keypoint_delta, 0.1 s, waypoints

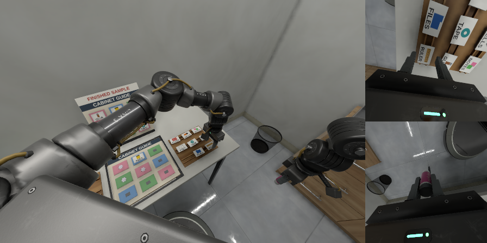R 416 535 174, 0 100 0, -87 0 -48, 25. L 158 595 392, 0 100 -2, -52 2 85, 49. Base. Head 16 47. Camera 639, 0 73 68, 100 0 0

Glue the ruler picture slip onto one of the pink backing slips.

R500500501476499488519499512 L503511502502499501502500501 B500500500 E501499
